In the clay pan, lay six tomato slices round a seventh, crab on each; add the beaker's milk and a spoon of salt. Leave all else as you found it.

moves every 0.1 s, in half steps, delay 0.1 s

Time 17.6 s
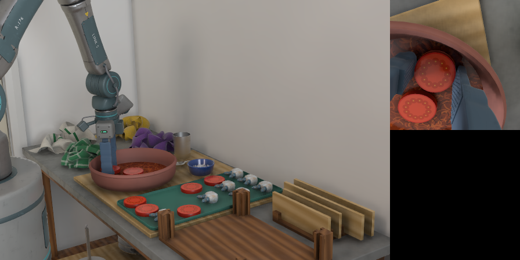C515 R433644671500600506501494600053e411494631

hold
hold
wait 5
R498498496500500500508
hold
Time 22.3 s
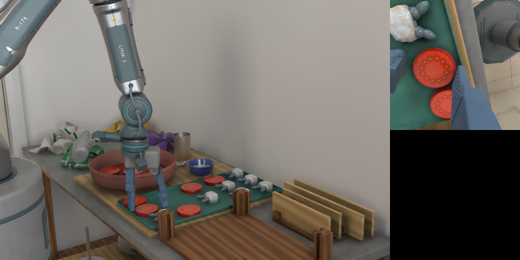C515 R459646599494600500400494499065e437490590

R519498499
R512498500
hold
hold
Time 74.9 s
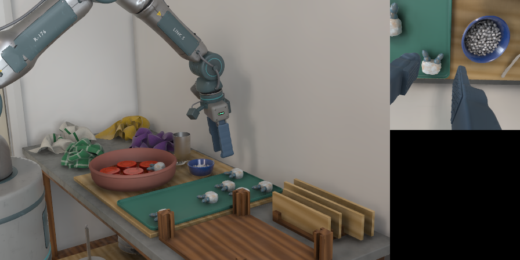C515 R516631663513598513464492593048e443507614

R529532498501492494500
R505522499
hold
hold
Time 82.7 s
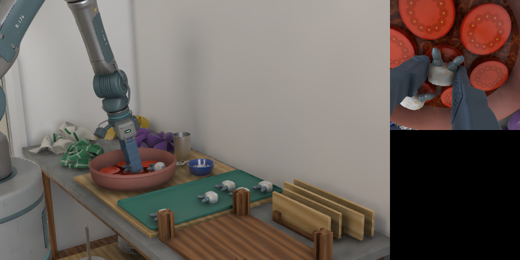C515 R450641665516598514462493592036e416492624

R497496498500500500507
hold
hold
R499498497
R499494497
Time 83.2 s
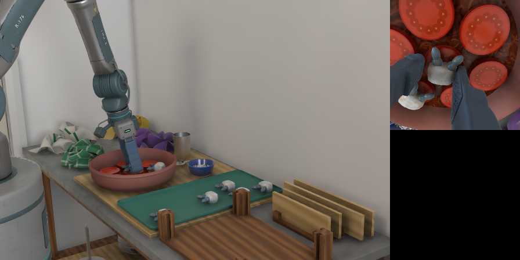C515 R450641665516598514462493592043e415492624

R499472497
R504446493
R527440474501500503500
R553452450499500506500
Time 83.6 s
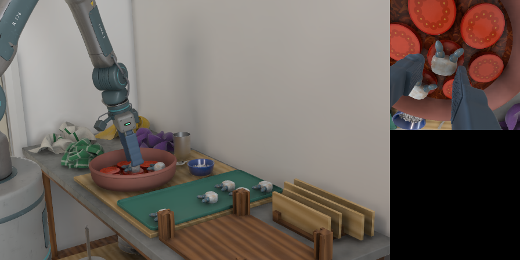C515 R451634664516598514462493592043e413488621

R576472433498500508500
R583488426495500509505
R585498422495498509500
R585500422495498509500
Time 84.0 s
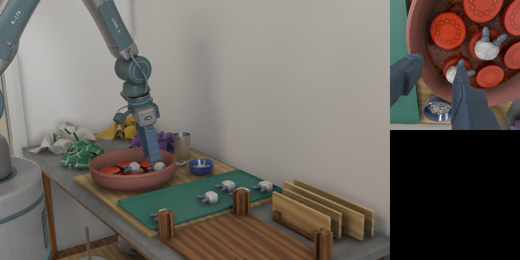C515 R466630652510599512462493592048e419486611

R586500420496498507500
R588498421494498506500
R586500420493498508500
R585500422495500509500
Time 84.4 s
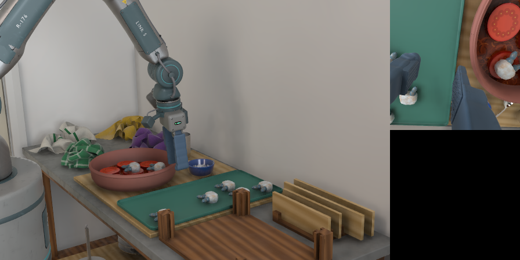C515 R484630636504599509461493592048e430489603

R584504424496500507500
R578510430494500506500
R553526450
R526536476497500501500
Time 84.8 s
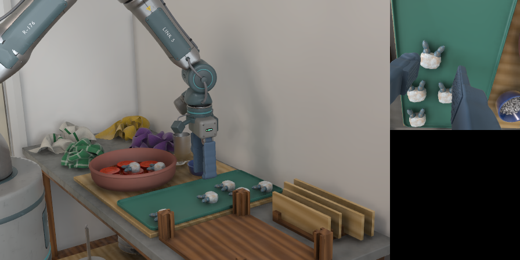C515 R501632622498600506461493592048e442495596

R506526494
R500508500
hold
hold
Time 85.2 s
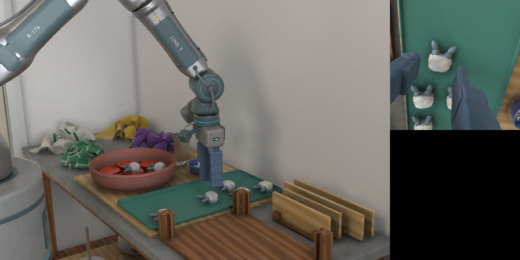C515 R503637620498600506461494592048e446500595

hold
R497498501
R496498502
hold
hold
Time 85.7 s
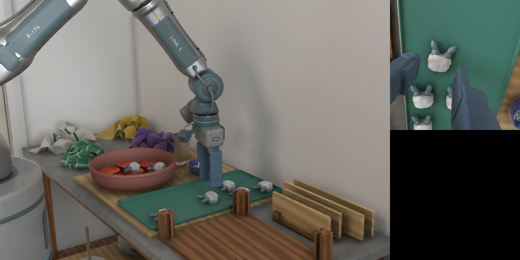C515 R503637620498600506461494592048e446500595

hold
R499524497
R500548496
R500556496
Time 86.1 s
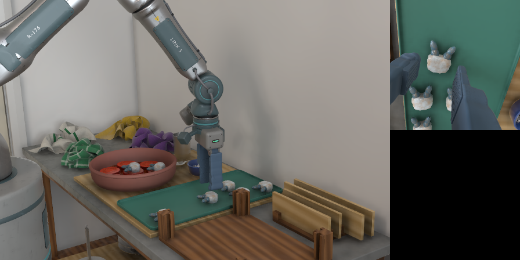C515 R503640620498600506461494592048e447501596

R501542498
R497522501
hold
hold
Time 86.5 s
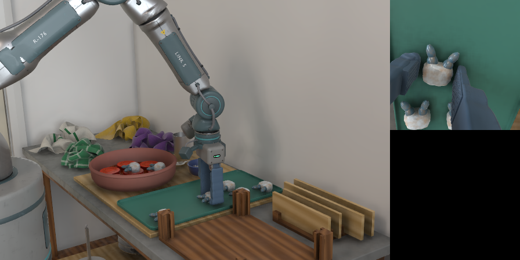C515 R504648620498600506461494592048e451506597

R498496499500500500486
hold
R498498499
hold
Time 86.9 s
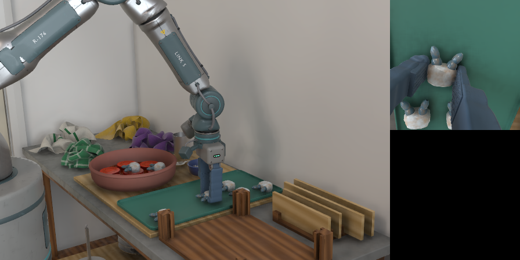C515 R504647620498600506461494592036e451506597

hold
hold
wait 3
R498472499
R496444500
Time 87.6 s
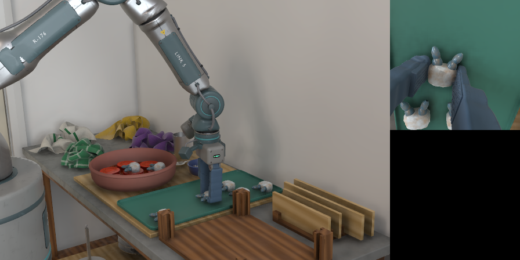C515 R503647620498600506461494592035e451506597

R486420508
R470420520
R446440538
R423468552
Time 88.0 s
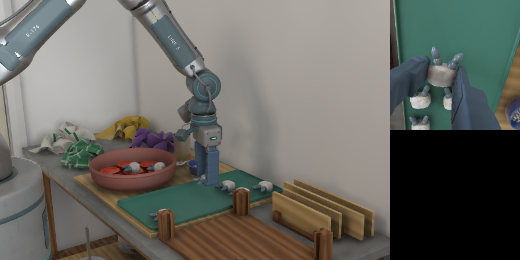C515 R501634622498600506461494592035e444498596

R408488562
R407494564
R407496564502502501500
R407498564
